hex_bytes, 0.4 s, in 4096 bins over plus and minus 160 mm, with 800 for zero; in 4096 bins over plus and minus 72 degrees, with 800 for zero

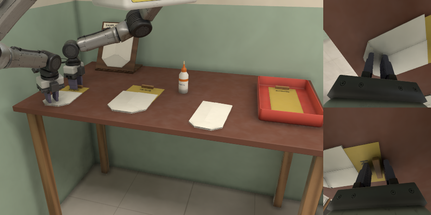R -409 499 1298, 0 100 0, 29 0 96, 34. L -467 493 1131, -14 98 15, 75 0 66, 20. Base. Camera 516, 0 43 90, 100 0 0

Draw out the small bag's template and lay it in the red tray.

8017FF7F7800800800FFF800800800800800800CA5800800800
